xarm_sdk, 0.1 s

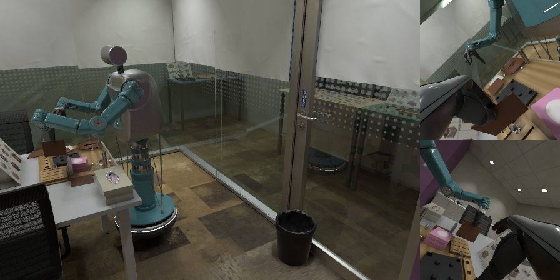R 469 -137 975, 11 61 -78, 40 69 60, 96, tips 15 -20 119, 21 113 120, 4 114 121. L 531 151 945, -4 -16 -99, 14 98 -16, 0, tips 13 -38 124, 17 -51 126, 5 -53 124. Base. Camera 530 2005 1517, -45 -82 -34, -87 49 -2
right.set_servo_cartesian([469.1, -137.5, 974.6, 142.6, -9.9, 157.5])
right.set_gripper_position(850)
right.move_thumb(15.4, -19.8, 118.9)
right.move_index(20.6, 113.5, 119.5)
right.move_middle(3.9, 113.7, 121.1)
left.set_servo_cartesian([530.8, 151.4, 945.3, -170.5, -0.8, 171.8])
left.set_gripper_position(0)
left.move_thumb(13.3, -38.1, 124.5)
left.move_index(16.7, -51.4, 125.6)
left.move_middle(4.6, -52.7, 124.4)
base.move(0.0, 0.0, 0.0)

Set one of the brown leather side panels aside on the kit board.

right.set_servo_cartesian([452.0, -174.5, 965.9, 155.7, -8.7, 149.4])
right.move_thumb(15.5, -20.2, 118.7)
right.move_index(21.0, 113.9, 119.5)
right.move_middle(4.0, 113.8, 121.0)
left.set_servo_cartesian([549.4, 195.6, 921.0, -176.0, -0.5, 176.3])
left.move_thumb(17.2, -59.0, 116.1)
left.move_index(19.4, -35.3, 118.7)
left.move_middle(4.2, -48.5, 122.4)
